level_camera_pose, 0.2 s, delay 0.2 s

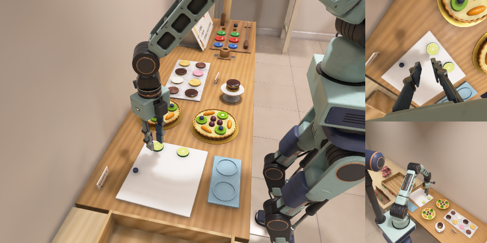R -82 596 599, 1 100 0, 67 -1 74, 30. Base. Camera 678, 0 65 76, 100 -1 0
R479649400501600500567499574030 B500500500

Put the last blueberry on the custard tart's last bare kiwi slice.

R467653386501600500567499574030
